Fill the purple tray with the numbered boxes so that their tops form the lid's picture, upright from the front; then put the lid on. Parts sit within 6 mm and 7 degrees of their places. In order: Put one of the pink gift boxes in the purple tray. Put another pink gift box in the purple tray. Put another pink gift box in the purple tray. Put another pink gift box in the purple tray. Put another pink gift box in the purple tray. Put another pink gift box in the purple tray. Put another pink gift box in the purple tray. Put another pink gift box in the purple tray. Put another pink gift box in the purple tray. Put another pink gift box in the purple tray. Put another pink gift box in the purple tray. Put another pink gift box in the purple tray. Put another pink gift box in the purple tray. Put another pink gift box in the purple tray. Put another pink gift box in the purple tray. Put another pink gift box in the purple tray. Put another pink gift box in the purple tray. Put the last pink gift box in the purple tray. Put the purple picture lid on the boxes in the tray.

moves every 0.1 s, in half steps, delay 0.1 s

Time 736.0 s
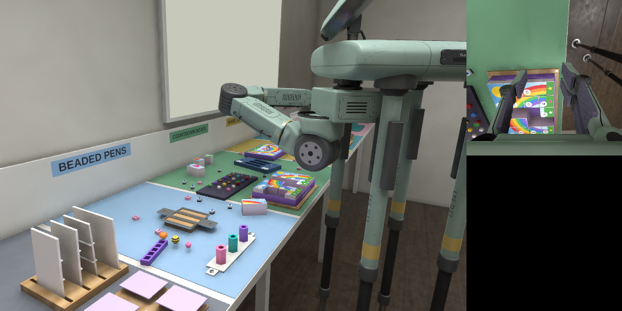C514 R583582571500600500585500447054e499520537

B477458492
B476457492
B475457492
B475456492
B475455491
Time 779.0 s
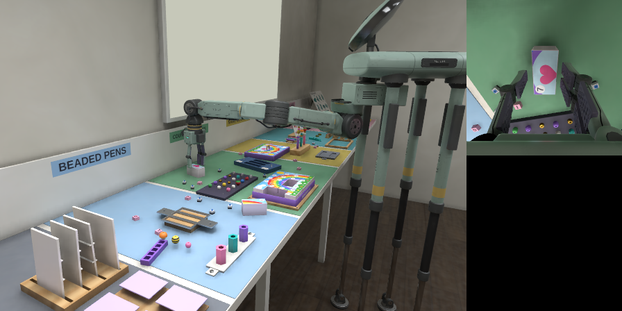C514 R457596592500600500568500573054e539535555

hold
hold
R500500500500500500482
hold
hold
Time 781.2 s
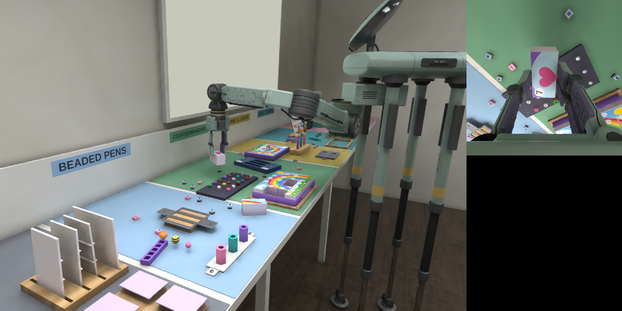C514 R485578576499600500592501540039e563523529

R596502446500534498500
R596502446500534498500
R596502446501534496500
R598502445500534498500
R596500446500534498500
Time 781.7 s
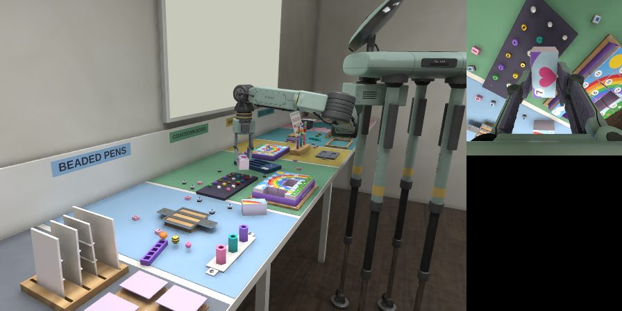C514 R512578562499600500600501508039e588525513

R598500445500536498500
R596502446500534498500
R594502446500534498500
R589500449500536498500
R587500451500536498500e607500505
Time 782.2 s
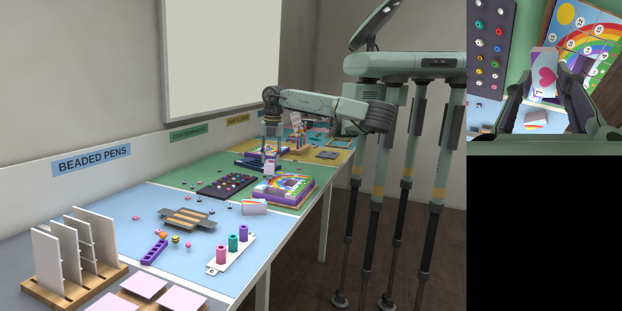C514 R538578547499600500597501476039e617531505

R569506462500532498500e590490510
R551514472500526498500
R527522484500516498500
R509524493
R500514500
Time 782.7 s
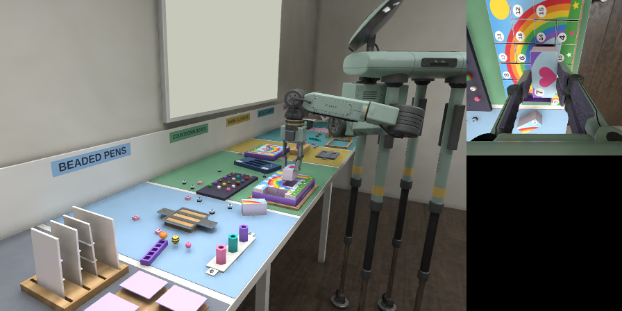C514 R554581538500600500588500452039e638534506

hold
hold
R500506500
R500514500
R500518500
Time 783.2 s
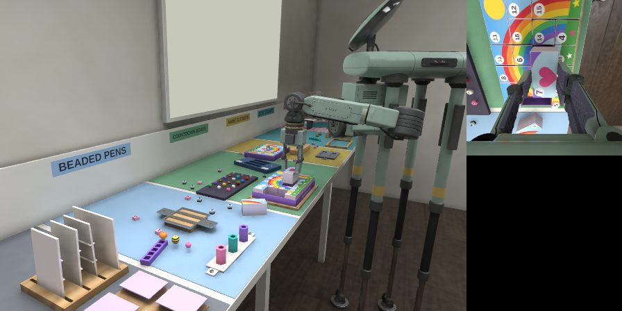C514 R554584538500600500587500451039e638535506

R500520500
R500528500
R500534500
R500528500
R500518500
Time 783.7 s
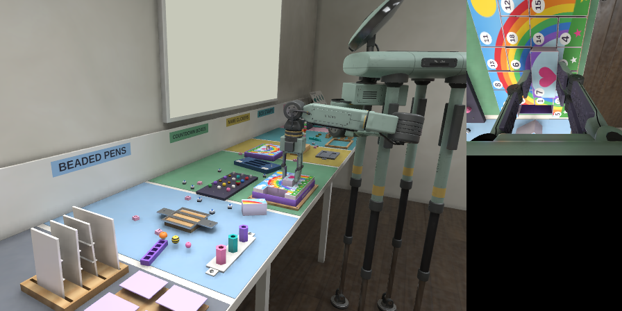C514 R554591538500600500587500451039e638539505

R500512500
R500510500
hold
hold
hold
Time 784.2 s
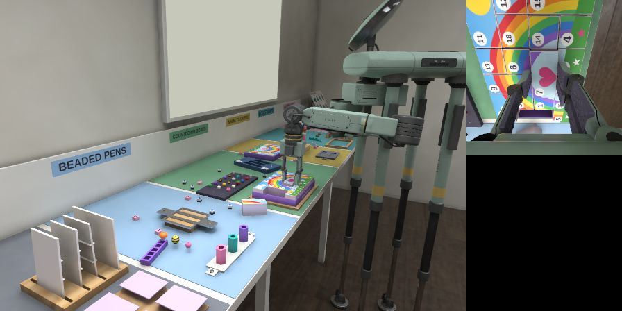C514 R554594538500600500587500452039e638540505

R500500500500500500510
R500500500500500500505
hold
hold
R500492500
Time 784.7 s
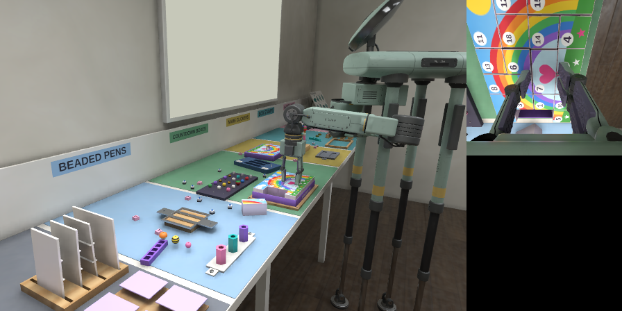C514 R554594538500600500587500452044e638540505

R498478500500498500500
R486472486500492500500
R467478462500482500500
R449488441500474500500
R435496427500470500500
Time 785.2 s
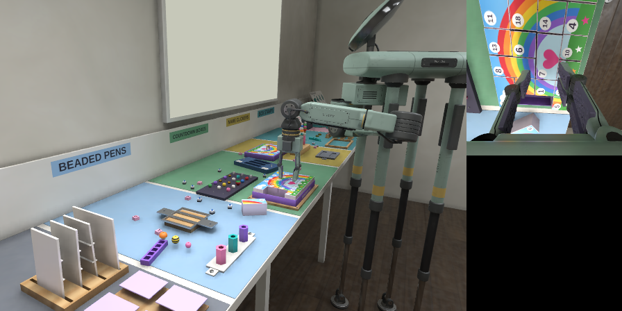C514 R549589533500600500592500460044e636538505

R428500418500470500540
R423500413498470500540
R424502415498472502540
R424500415498472502540
R432502420498472502539
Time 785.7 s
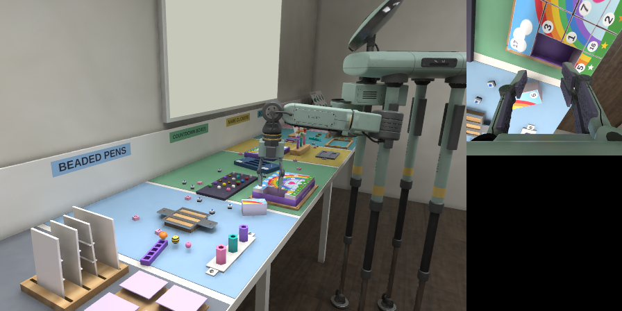C514 R529588510500600501599500487059e621536504

R440506432498472502500
R455508450498476502500
R470506469498484502500
R485504481498492502500
hold
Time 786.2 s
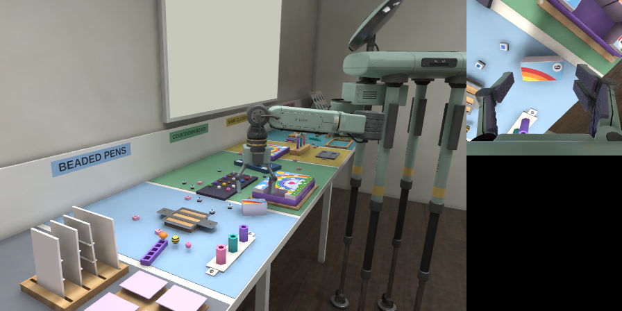C514 R517590496500600501600500507094e607537505

hold
hold
R498514500500498500500
R498526498500496500500
R498536498
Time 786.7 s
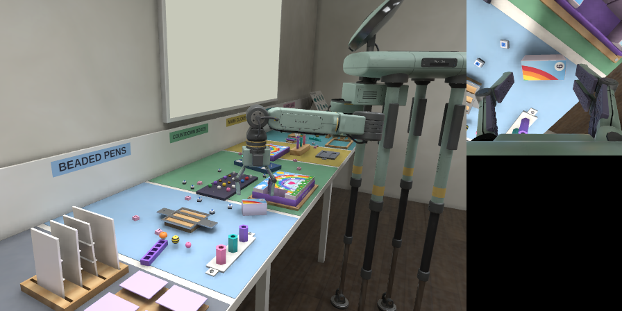C514 R517592495500600500600500509094e606537505

R500534500
R502528500
R500516500
R500506500
hold
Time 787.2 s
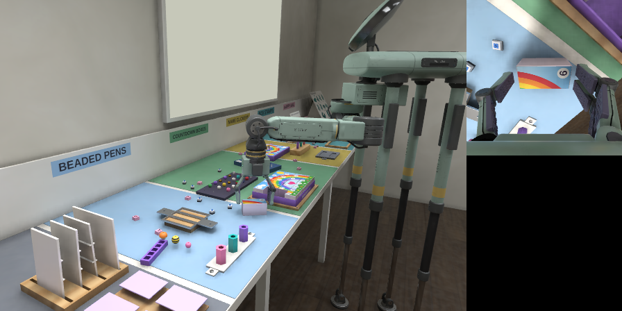C514 R517598495500600500600500509094e607541504

hold
R500500500500500500482
hold
hold
hold
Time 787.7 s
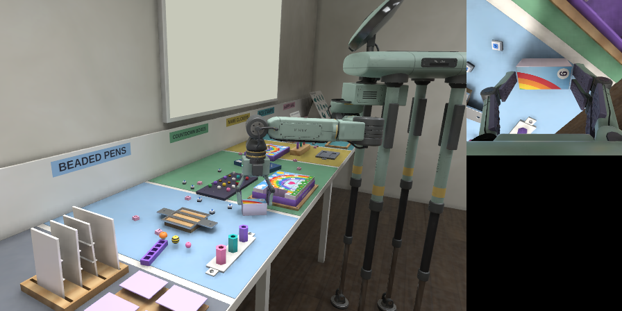C514 R517599495500600500600500509082e607541504

hold
hold
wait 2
R500488500500494500500
R502470502500488500500
R503448505500482500500
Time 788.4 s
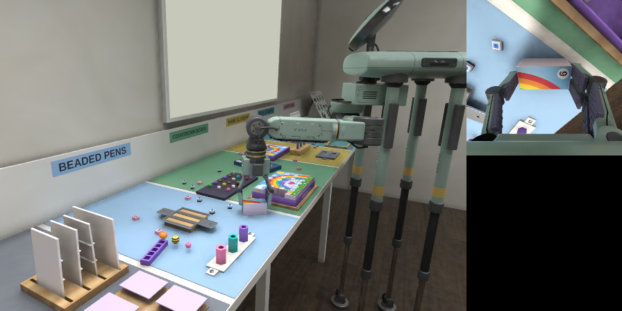C514 R517598495500600500599500511078e607541504

R505432507500474500500
R509430507500468500500
R511440510500466500500
R510462512500464498500
R510484514500462498500
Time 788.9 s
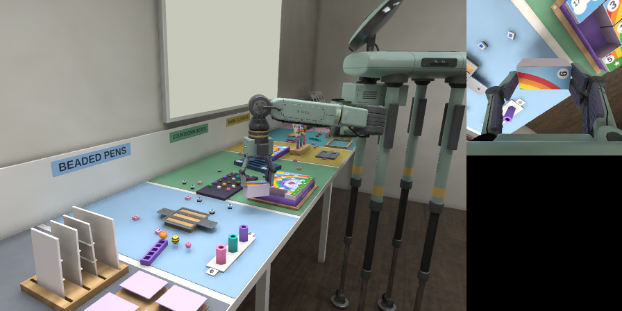C514 R519582497500600500593500536078e608532505

R510498514500464500500
R510500512500464500500
R511500510500464500500
R512500512500464500500
R512500514502462500500
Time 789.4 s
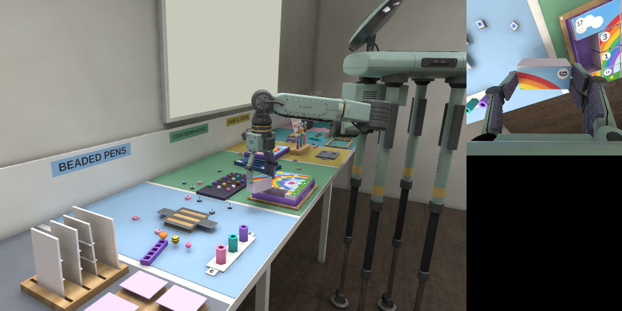C514 R521580500500600500575500566078e611529506

R510498512502462500500
R510500512500464500500
R512500512500464500500
R512500512500462500500
R510500512500464500500
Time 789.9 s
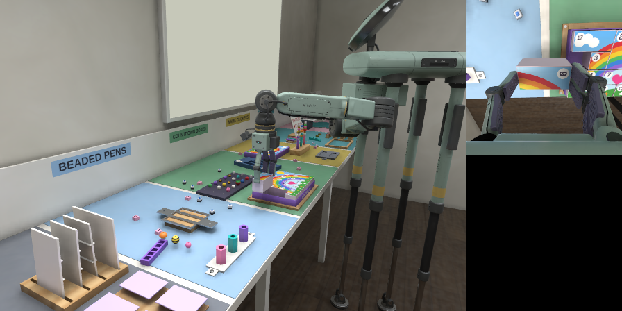C514 R525580504500600500548500588078e615527506

R510500512500464500500
R512500512500464500500
R512500512500464500500
R510500512500464500500
R510500512502464498500
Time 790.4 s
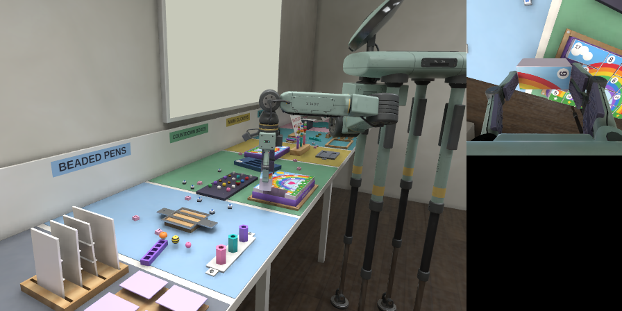C514 R528580507500600500514500599078e618524507

R510500512502464498500
R510500512500464500500
R512500514500464500500
R512498512500464500500
R510498512500464500500
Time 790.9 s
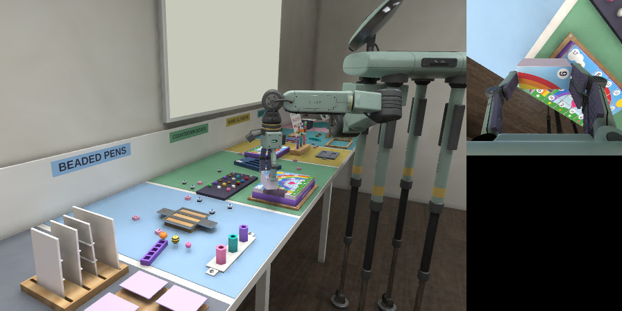C514 R530580511500600500480500598078e621521508

R510500512500462500500e511514496
R510500512500464500500e509522493
R510500512500464500500e511508498
R510498514500462500500e510490504
R512500512500464500500
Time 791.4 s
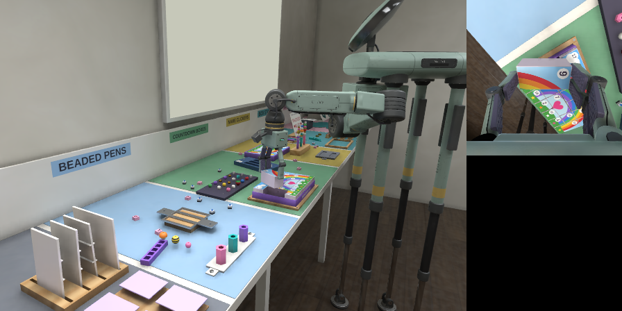C514 R533579514500600500447500585078e624522508

R512502512500464500500
R510502512500464500500e507514495
R508504511500464500500e506526491
R507514507502468498500
R507520507502472498500
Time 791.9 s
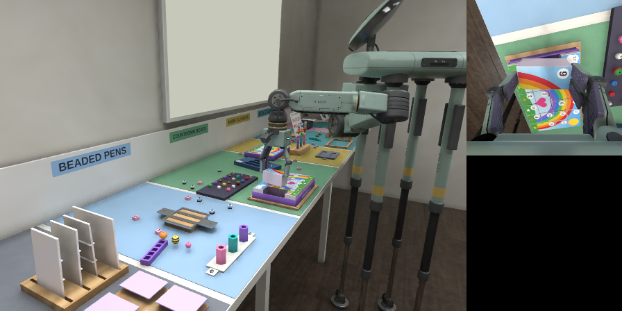C514 R536580517500600500421500562078e626522508

R503518505500480500500
R504514503498488500500
hold
hold
hold
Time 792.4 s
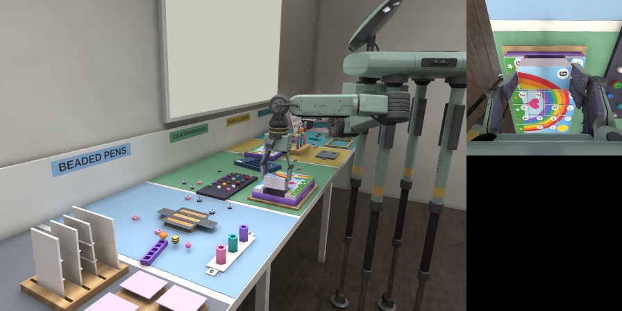C514 R537584519501600500412501548078e627523507

R498506500
R498514500
R498520500
R500520500
R502518502
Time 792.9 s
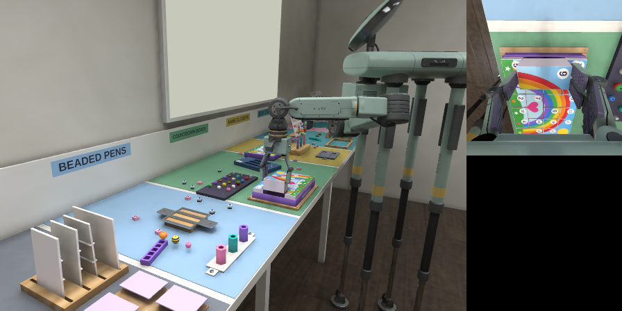C514 R537587518500600500412501548078e626524507

R503514505
R502518502
R500522500
R500520500
R498518500
